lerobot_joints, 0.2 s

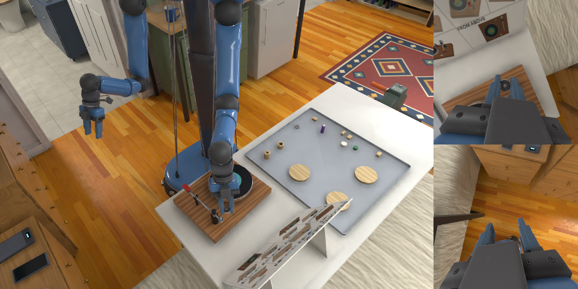R joints 6 10 121 0 -108 0, 525 -259 193, 38 -4 -92, -10 -100 0, 50. L joints 15 36 74 -4 -91 11, 683 399 166, 30 16 -94, 45 -89 0, 22. Torso joints 727. Base. Camera 1210 617 1109, -62 -28 -73, -34 94 -6
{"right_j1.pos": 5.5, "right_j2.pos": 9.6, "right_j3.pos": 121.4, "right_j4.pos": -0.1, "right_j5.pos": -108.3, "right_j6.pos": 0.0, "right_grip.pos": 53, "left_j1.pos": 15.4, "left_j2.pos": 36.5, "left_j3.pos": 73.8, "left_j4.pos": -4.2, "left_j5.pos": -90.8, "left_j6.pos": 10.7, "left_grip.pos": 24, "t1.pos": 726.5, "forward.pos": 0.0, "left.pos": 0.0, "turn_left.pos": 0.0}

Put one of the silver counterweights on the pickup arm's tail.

{"right_j1.pos": 5.5, "right_j2.pos": 9.6, "right_j3.pos": 121.5, "right_j4.pos": -0.1, "right_j5.pos": -108.4, "right_j6.pos": 0.0, "right_grip.pos": 53, "left_j1.pos": 13.6, "left_j2.pos": 36.6, "left_j3.pos": 71.8, "left_j4.pos": -3.9, "left_j5.pos": -88.6, "left_j6.pos": 11.3, "left_grip.pos": 0, "t1.pos": 726.5, "forward.pos": 0.0, "left.pos": 0.1, "turn_left.pos": 0.0}
